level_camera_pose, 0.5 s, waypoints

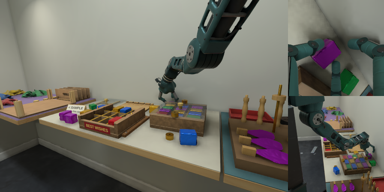R 160 205 808, 28 84 47, 96 -28 -8, 50, tips 0 -33 152, 29 17 152, -29 17 152. Base. Camera 261, -1 21 98, 100 4 0
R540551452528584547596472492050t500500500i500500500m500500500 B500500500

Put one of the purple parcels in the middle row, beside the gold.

R540552452528584547596473492042t500502500i493496500m501499501
